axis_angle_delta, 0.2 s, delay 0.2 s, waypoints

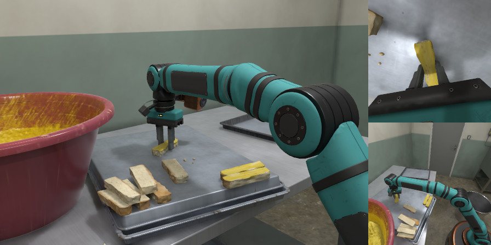R 783 582 74, 0 0 -100, 39 92 0, 28. Camera -231 387 442, 95 12 -27, 12 -99 -3

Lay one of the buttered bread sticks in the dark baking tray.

position: 0.0 0.1 1.0; rotation: -0.14 0.98 0.16 0.4; gripper: 2.5
